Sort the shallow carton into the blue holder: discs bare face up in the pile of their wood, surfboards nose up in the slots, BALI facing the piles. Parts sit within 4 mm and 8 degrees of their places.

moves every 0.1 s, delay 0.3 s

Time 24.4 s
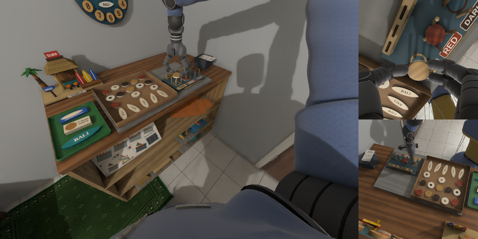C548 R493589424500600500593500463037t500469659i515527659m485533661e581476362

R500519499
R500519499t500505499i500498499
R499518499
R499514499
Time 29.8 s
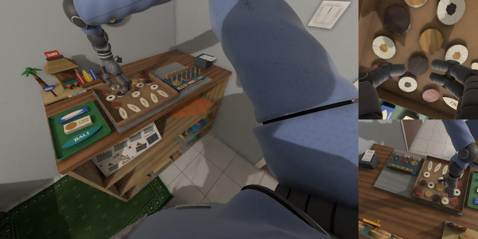C548 R411601399500600500592500460048t500464659i515534660m485534660e513487366

hold
hold
R499498499
hold
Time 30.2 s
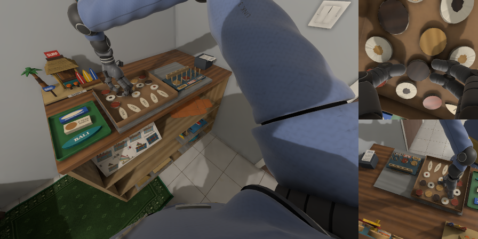C548 R411605399500600500592500460048t500464659i515534660m485534660e513489367

hold
Rt500505500i500495500m500495500
hold
Ri500495500m500495500
Rt500502499i500501500m500499499
Rt500504499i500500499m500498499
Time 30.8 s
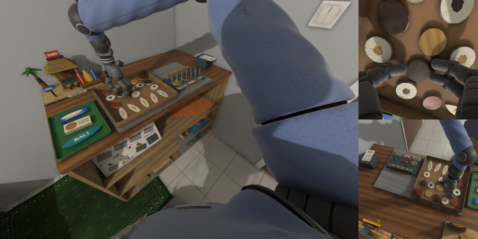C548 R411604399500600500592500460043t500466659i515532660m485532660e513489367

Rt500506497i500498499m500496498
Ri500496499m500495498
Rt500506497m500494498
R499495499t500506498m500493498
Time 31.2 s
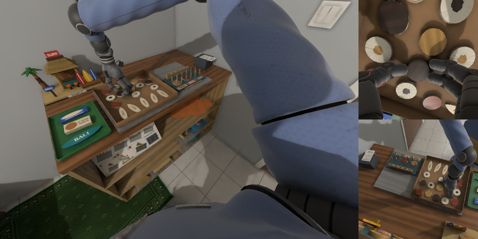C548 R411604399500600500592500460040t500468659i515530659m485532660e513489367

R499489499
R501477499e499487493
R504464500
R513459505
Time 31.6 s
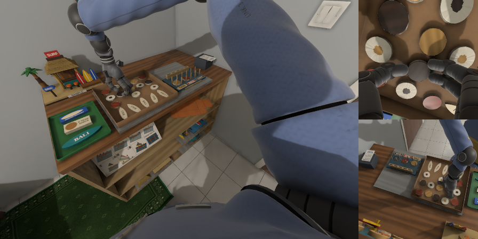C548 R411603399500600500592500460038t500469659i515527659m485533661e513488366

R526467512
R538478518
R545490521
R547497522
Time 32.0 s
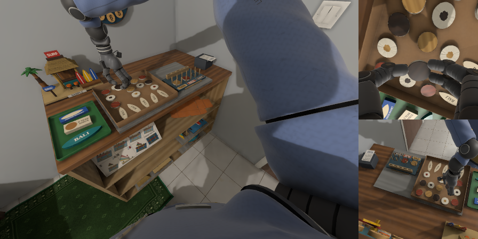C548 R414591400500600500592501460037t500469659i515527659m485533661e516481363

R547499522
R547499522e533498503
R547499521
R547498522
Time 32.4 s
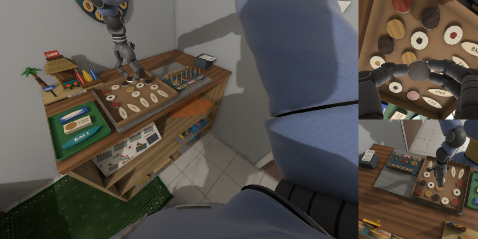C548 R434586410499600500592501460037t500469659i515527659m485533661e536477365

R547498522
R547499522500500499500i500499500m500491497
R547499521
R547499522e527500499
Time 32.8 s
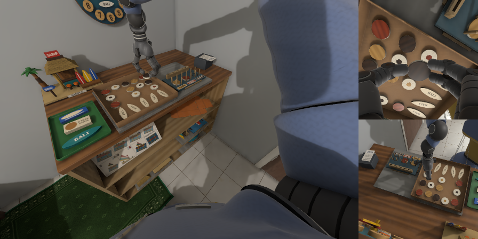C548 R455585420499600500592501460037t500469659i515527659m485533661e552476366

R547499522
R547498522
R547498522
R548498522
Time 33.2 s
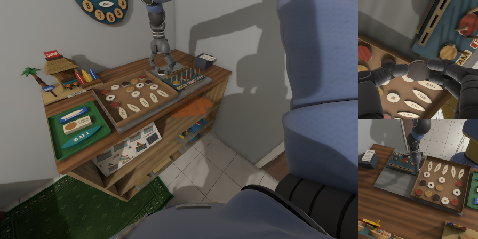C548 R476586430499600500592500460037t500469659i515526659m485533661e565476365

R547498521
R546498521e518503497
R546498521e515502498
R543500520
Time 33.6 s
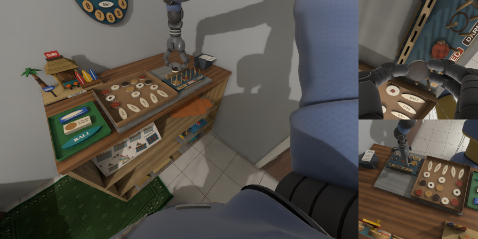C548 R497586439499600500592500460037t500469659i515526659m485533661e577477363

R538503518
R531506514
R521505510
R512503505
